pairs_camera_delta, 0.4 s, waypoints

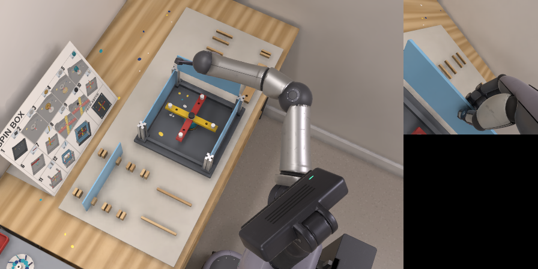R 23 -211 1642, -9 46 88, 43 -78 45, 0, tips 13 35 104, 17 46 102, 3 47 105, -8 34 56. Base. Camera 1608, 6 -41 -91

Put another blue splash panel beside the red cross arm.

position x=+3 y=+4 z=+5 rotation rx=+0.4 ry=-0.8 rz=+0.5 thumb thumb_x=+1 thumb_y=+17 thumb_z=-7 index index_x=+0 index_y=-9 index_z=-4 middle middle_x=+0 middle_y=-6 middle_z=-3 ring ring_x=+1 ring_y=+0 ring_z=+0 | base forward=+0 left=+0 turn_left=+0.0
